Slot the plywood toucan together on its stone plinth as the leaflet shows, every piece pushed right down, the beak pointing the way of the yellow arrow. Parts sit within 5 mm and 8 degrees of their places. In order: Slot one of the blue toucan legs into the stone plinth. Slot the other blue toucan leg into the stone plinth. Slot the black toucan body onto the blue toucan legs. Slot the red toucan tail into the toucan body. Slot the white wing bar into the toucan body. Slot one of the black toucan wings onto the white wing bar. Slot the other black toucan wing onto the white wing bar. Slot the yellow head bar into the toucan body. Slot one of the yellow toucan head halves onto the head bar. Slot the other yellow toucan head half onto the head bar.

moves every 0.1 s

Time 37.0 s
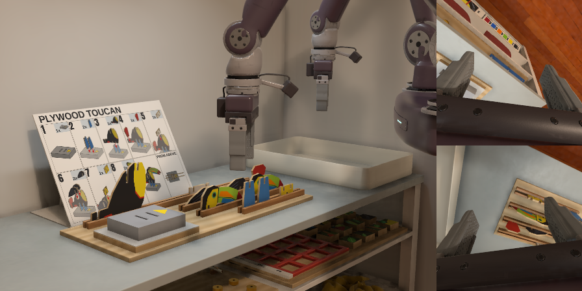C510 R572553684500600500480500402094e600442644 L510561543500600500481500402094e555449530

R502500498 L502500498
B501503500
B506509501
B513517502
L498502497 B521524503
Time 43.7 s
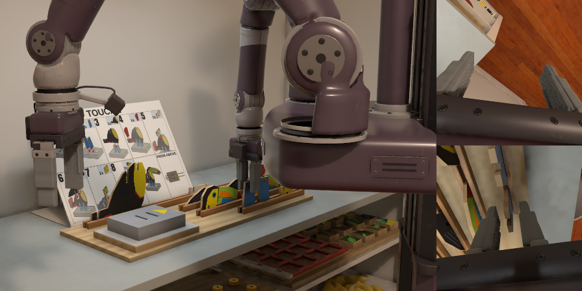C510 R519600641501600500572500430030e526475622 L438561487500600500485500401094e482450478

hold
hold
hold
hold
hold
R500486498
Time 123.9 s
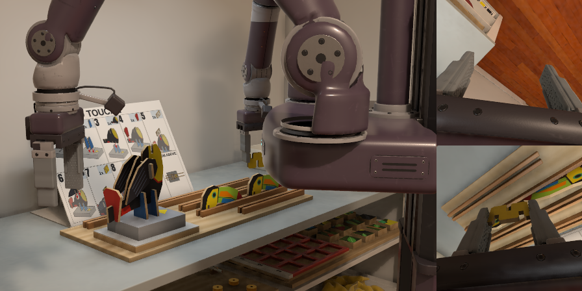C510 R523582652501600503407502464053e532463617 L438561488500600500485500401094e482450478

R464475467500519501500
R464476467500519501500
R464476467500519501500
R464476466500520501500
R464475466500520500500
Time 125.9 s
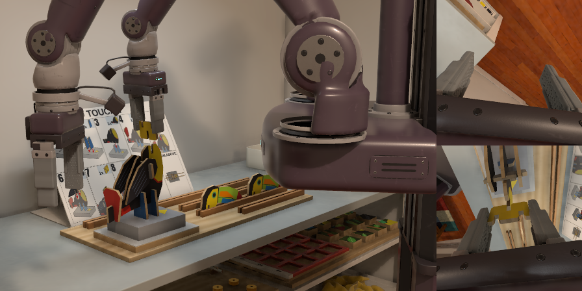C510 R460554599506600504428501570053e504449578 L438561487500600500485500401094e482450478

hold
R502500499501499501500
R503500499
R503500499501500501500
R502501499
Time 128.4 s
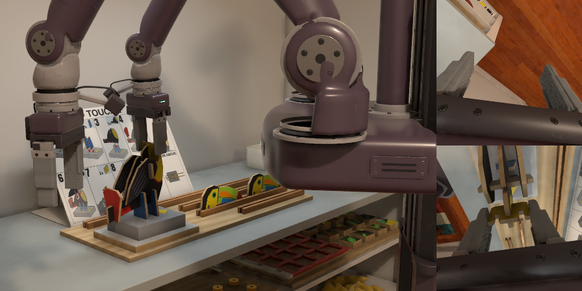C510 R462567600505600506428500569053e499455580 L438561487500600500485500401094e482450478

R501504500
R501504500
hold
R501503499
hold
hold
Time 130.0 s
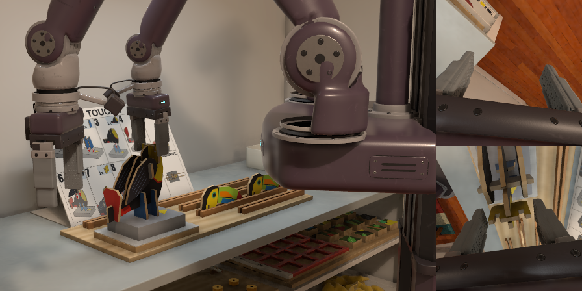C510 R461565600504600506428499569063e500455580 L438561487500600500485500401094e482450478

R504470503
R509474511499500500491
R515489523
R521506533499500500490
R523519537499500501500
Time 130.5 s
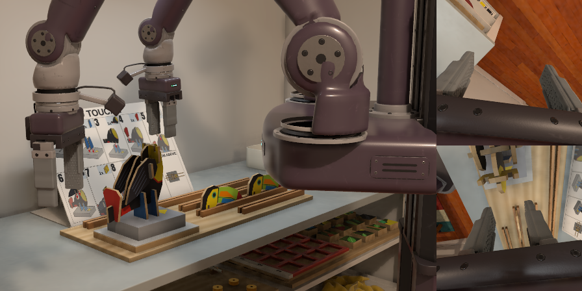C510 R468559610504600504428500569043e506449583 L438561487500600500485500401094e482450478

R524526537499500501490
R524530536499500501500
R524531535499500501497
R523532534
R523533534500500501500
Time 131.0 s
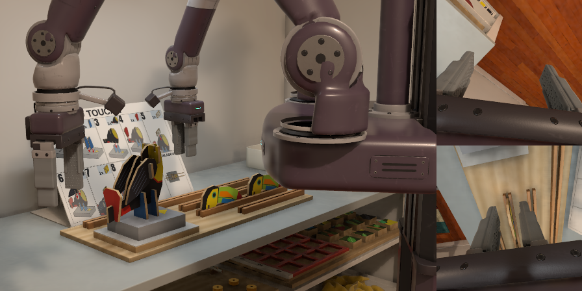C510 R481576629502600501428501569030e507459599 L438561487500600500485500401094e482450478

R522534534500500501500
R521531531500500501500
R518525525500500501500
R513518518
R507509509
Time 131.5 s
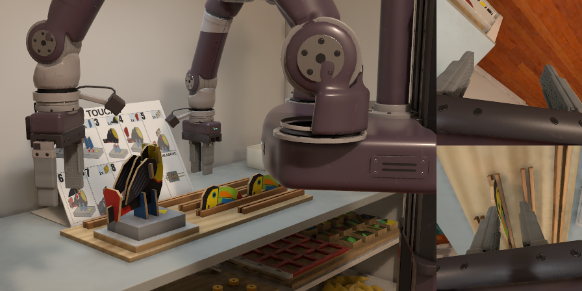C510 R489589642500600499428501569030e510471612 L438561488500600500485500401094e482450478

R503503502
hold
hold
R504494498
R508491497
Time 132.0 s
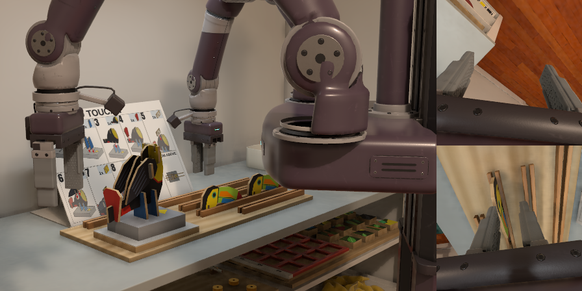C510 R490588642500600500428500569030e511471613 L438561488500600500485500401094e482450478

R513501494
R516516493
R513525494
R508527497
R504524498
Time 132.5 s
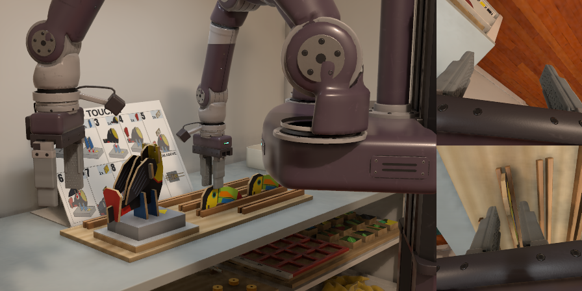C510 R496599640500600500428500569030e512476615 L438561488500600500485500401094e482450478

R502519498
R501510499500500500500
hold
hold
R501498499500500500470
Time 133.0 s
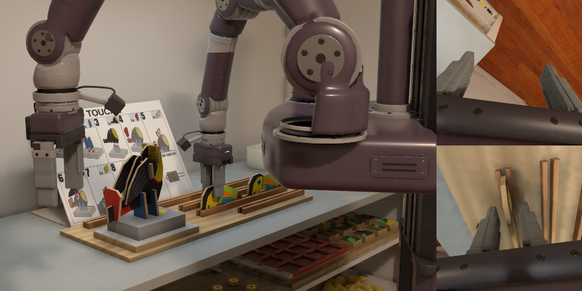C510 R496603640501600500428501569024e511481617 L438561488500600500485500401094e482450478

hold
R500499499
hold
hold
hold
R501486498
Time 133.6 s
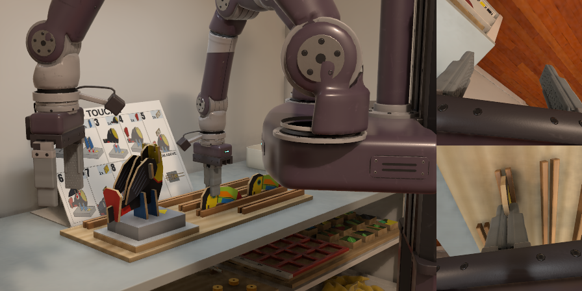C510 R496602639501600499428501569005e511481617 L438561488500600500485500401094e482450478

R499472497
R494459490501500499500
R490453482502500498500
R486452477502500497500
R483453474502501497500
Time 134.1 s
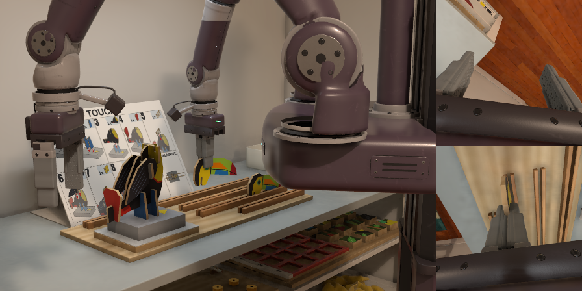C510 R491580632503600503428500569005e511464606 L438561487500600500485500401094e482450478

R482455472502501497500
R481456471502500498500
R481456471501500498500
R481456470501500497500
R480458469502500497500
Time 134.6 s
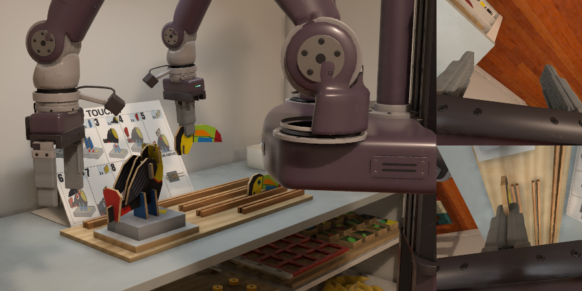C510 R480558618508599508428500569005e512448588 L438561487500600500485500401094e482450478

R479459468502500497500
R478461467502500498500
R477466467501500498500
R479479469501500498500
R483494473501500498500
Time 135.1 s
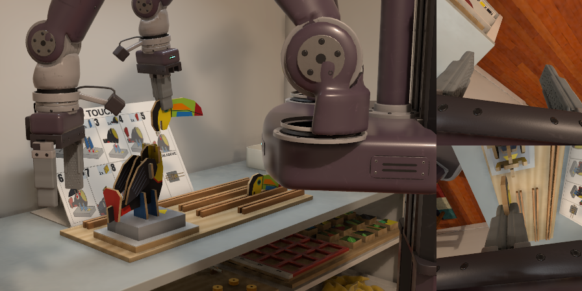C510 R468542602512599512428500569005e512442576 L438561487500600500485500401094e482450478

R489509483501500499500
R495517492501500499500
R499512497
hold
R502499499
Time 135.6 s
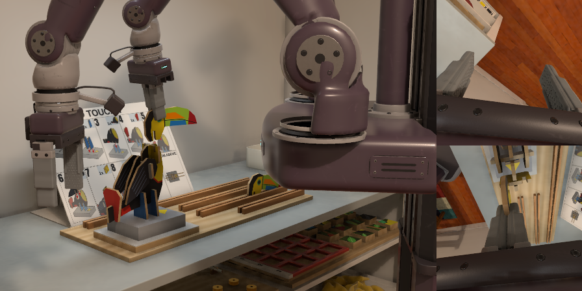C510 R466547599513598513428500569005e508445574 L438561487500600500485500401094e482450478

hold
hold
hold
R500500500
R501501500
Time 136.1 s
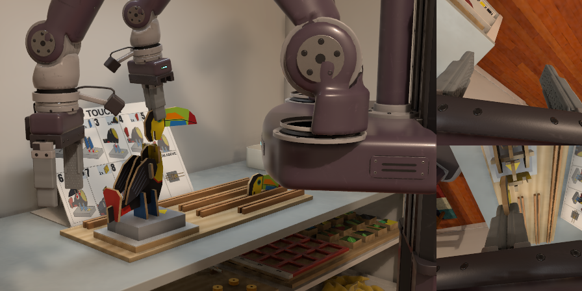C510 R466547599513598513428500569005e508445575 L438561487500600500485500401094e482450478

R502503500
R502504500
R501505500
R501505500501500500500
R501504500
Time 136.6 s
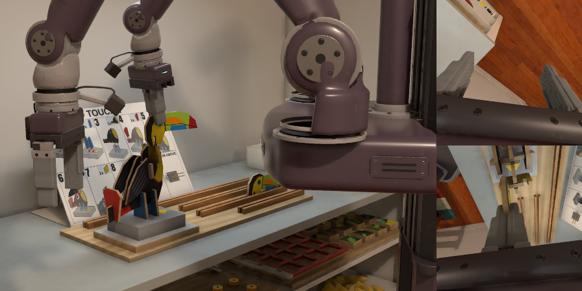C510 R466550599513598514428500569005e507446575 L438561487500600500485500401094e482450478

R501504500
R501505500
R502505500
R502505500
R501504500
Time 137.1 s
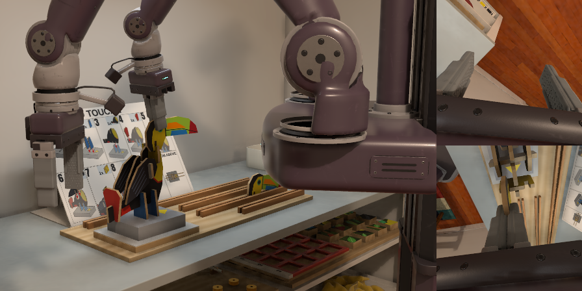C510 R466553599513598514428500569005e505447575 L438561487500600500485500401094e482450478

R501504499
R501505499
R502505500
R502505500
R502505500
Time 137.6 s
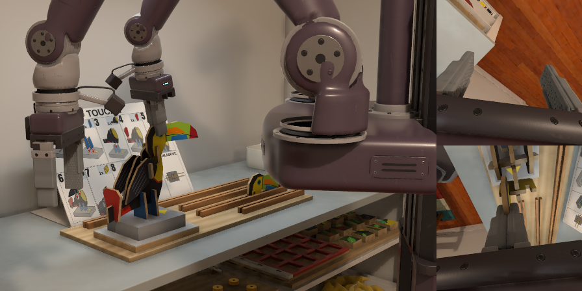C510 R466556599513598514428500569005e504449576 L438561487500600500485500401094e482450478

R501504500
R501504500
R501505500
R501505500
R501504500
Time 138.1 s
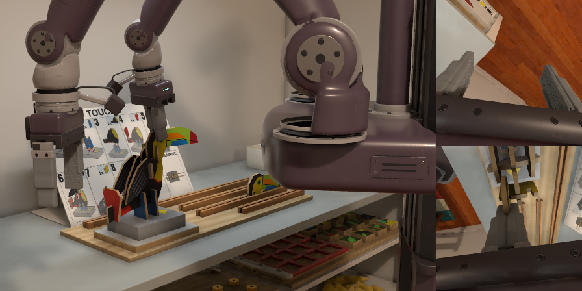C510 R466559599513598514428500569005e503450576 L438561487500600500485500401094e482450478

R501503500
hold
hold
hold
R501501499499500500510
R501500499
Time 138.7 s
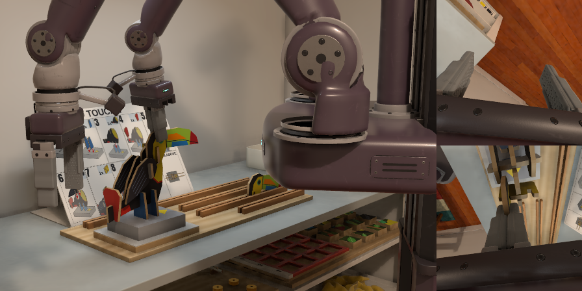C510 R466560599513598514428500569013e502451577 L438561487500600500485500401094e482450478

R501499500500500500500
hold
hold
hold
hold
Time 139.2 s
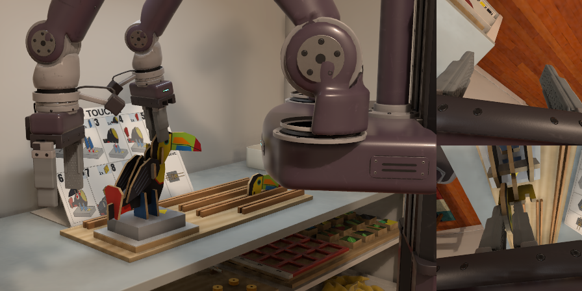C510 R466559600513598514428500569015e502451577 L438561487500600500485500401094e482450478

hold
R500487498
R499474497
R501466500
R505466506499500500503
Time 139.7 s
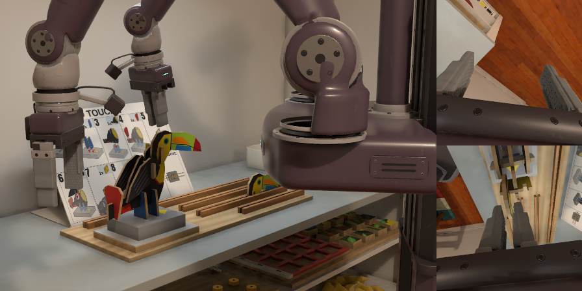C510 R466549600513598514428500569015e506446575 L438561487500600500485500401094e482450478

R514477520499500501500
R523491533498500501500
R528504540498500501500
R530511542498500501505
R530517542499500502500
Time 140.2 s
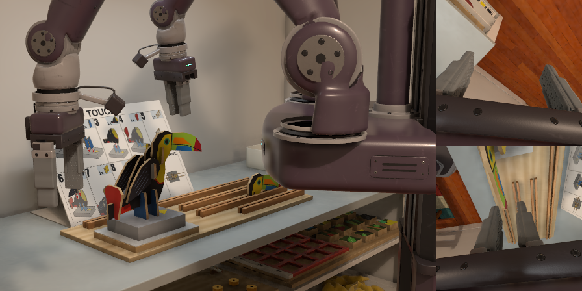C510 R479548617510599509428501569023e515443582 L438561487500600500485500401094e482450478

R530519541499500502500
R530520540499500501500
R530521540499500501505
R529522540499500502500
R529522540499500502500
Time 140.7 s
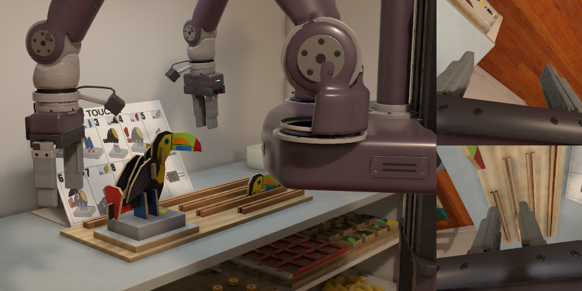C510 R494559638507600506428501569028e518449597 L438561487500600500485500401094e482450478

R530523540
R529523539500500501500
R529523539499500502500
R529524539499500502503
R529526538499500502500
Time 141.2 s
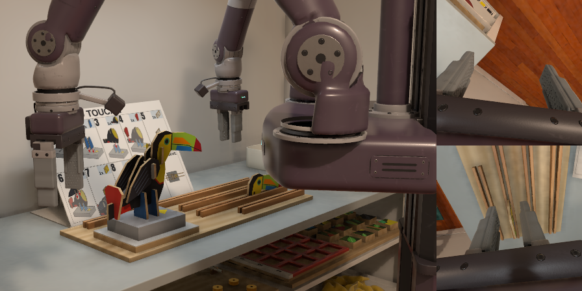C510 R509572659503600502428501569031e524460614 L438561488500600500485500401094e482450478

R528527537
R526529535500500501500
R523530531499500502500
R518528523
R511523513
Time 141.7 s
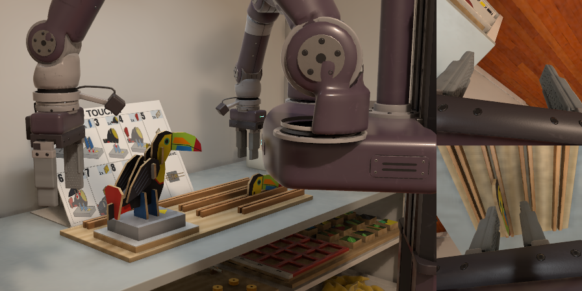C510 R520587674501600499428501569031e531476628 L438561488500600500485500401094e482450478

R505513505501500500500
hold
hold
hold
R505495498
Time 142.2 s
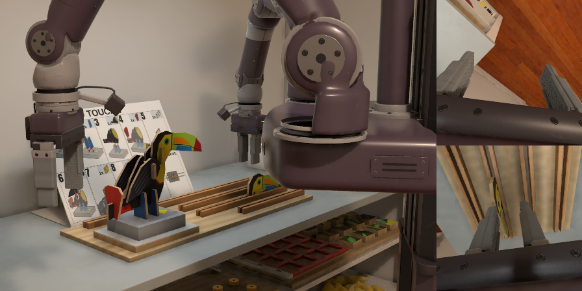C510 R521589675501600500428500569031e531480630 L438561487500600500485500401094e482450478

R508492496
R512501494
R515515493
R512525494
R507527496
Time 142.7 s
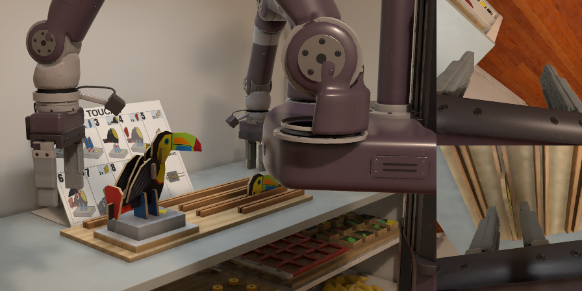C510 R527596672501600500428501569031e534481630 L438561487500600500485500401094e482450478

R503524498
R502519499
R501510499
hold
hold
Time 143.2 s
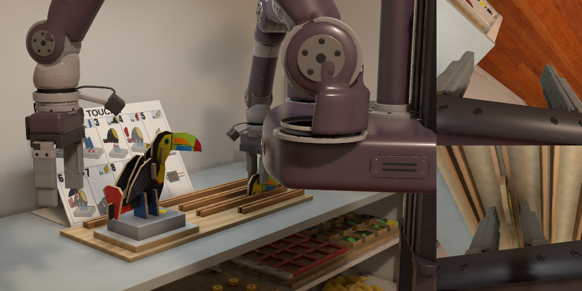C510 R527602672501600500428500569031e534488632 L438561488500600500485500401094e482450478

R501499498500500500469
hold
R501499499
hold
hold
hold
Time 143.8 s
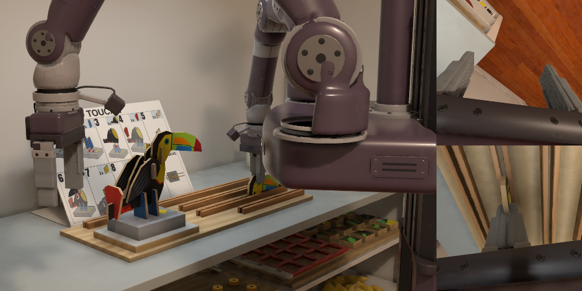C510 R527603672501600500428501569005e534488632 L438561488500600500485500401094e482450478

R500486499
R499472497
R492461489
R484458480500500500500
R477459473501500500500
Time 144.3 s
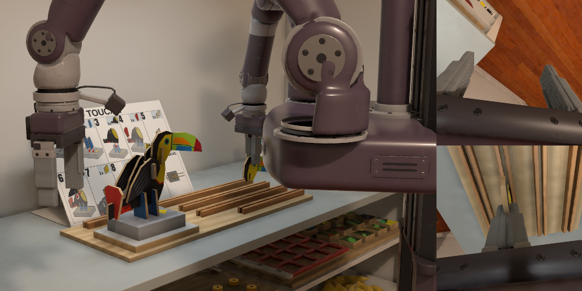C510 R522587667501600501428500569005e532475627 L438561487500600500485500401094e482450478

R473463469
R470467467500500500500
R469470465500500500500
R469471465500500500500
R469472464500500500500
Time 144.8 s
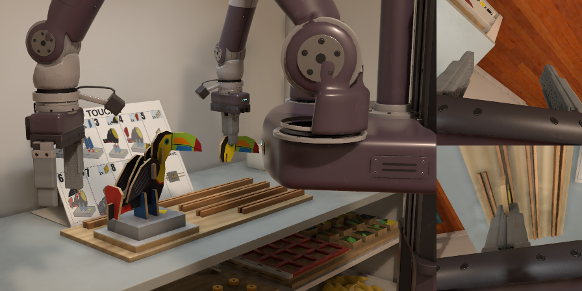C510 R506570650502600504428499569005e524458612 L438561488500600500485500401094e482450478

R467473462500500500500
R467474462501500500500
R467475463
R467475463500500500500
R467475462500500500500
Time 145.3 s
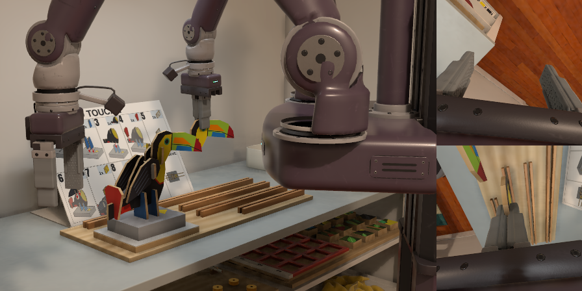C510 R488557632503600506428498569005e518448596 L438561487500600500485500401094e482450478

R467476462
R467477461500500500500
R466478461501500500500
R466482462
R469488465
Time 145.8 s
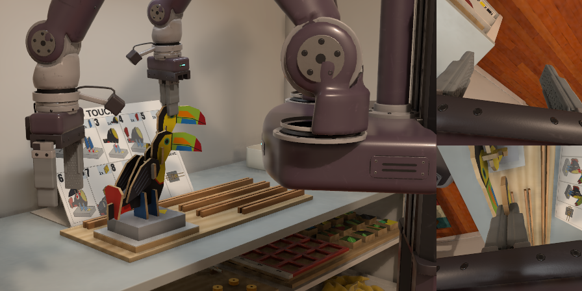C510 R470547613503600508428497569005e514443582 L438561487500600500485500401094e482450478

R477498473500500501500
R485506482
R494507491
hold
R500499499500500500500
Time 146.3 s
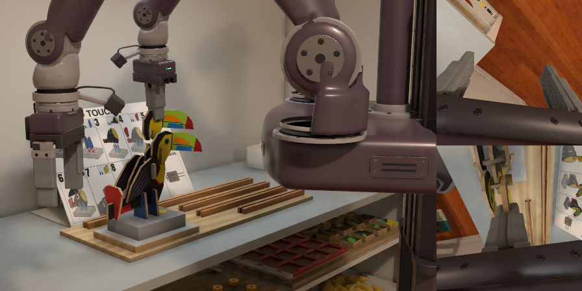C510 R464549607503600508428496569005e510445579 L438561487500600500485500401094e482450478

hold
hold
hold
R501500500
R501502499500500501500
R501503499
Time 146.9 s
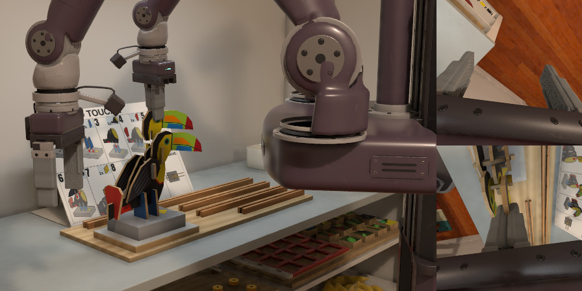C510 R464549607502600508428496569005e509445580 L438561487500600500485500401094e482450478

R501504499
R500504499
R500505499
R501505500
R501505500
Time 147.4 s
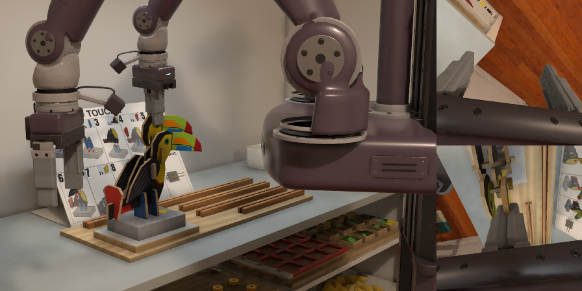C510 R464552606502600508428496569005e508446580 L438561487500600500485500401094e482450478

R501504499
R501504499
R501504500
R500504500
R500504500
